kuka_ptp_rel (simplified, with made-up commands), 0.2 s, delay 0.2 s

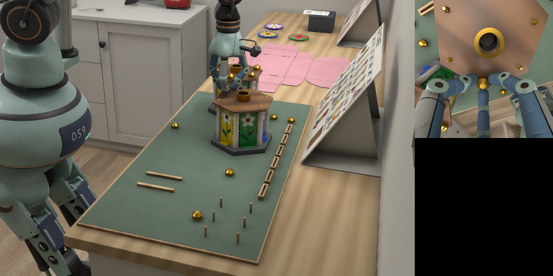R joints -19 24 108 -3 42 166, 432 153 148, -1 0 -100, -81 -59 1, 21, tips 0 -20 146, 16 8 146, -16 8 146. Torso joints 286. Base. Camera 767 -1017 634, -28 84 -46, 95 32 0

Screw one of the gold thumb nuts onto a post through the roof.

PTP_REL {A1 0.07, A2 -0.19, A3 0.29, A4 0.44, A5 -0.36, A6 -26.26}
GRIP(25.7)
SET_index({index_x 1.3, index_y 1.8, index_z 0.1})
SET_middle({middle_x -1.8, middle_y 1.9, middle_z 0.0})
